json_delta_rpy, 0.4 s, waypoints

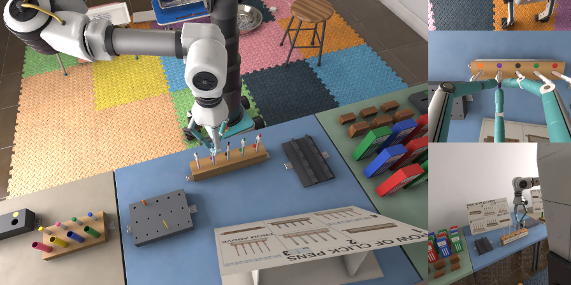R 456 -265 914, -2 0 -100, 62 79 -1, 9, tips 0 -11 200, 9 6 200, -10 5 200. Camera 827 -406 1556, -50 20 -84, 43 90 -4

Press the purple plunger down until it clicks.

{"arm": {"position": {"x": 1.1, "y": -0.9, "z": 12.9}, "rotation": {"roll": -0.1, "pitch": -0.8, "yaw": 0.0}, "grip": 0.00, "thumb": {"thumb_x": 0.0, "thumb_y": 5.0, "thumb_z": 0.0}, "index": {"index_x": -5.0, "index_y": -3.0, "index_z": 0.0}, "middle": {"middle_x": 5.0, "middle_y": -3.0, "middle_z": 0.0}}}
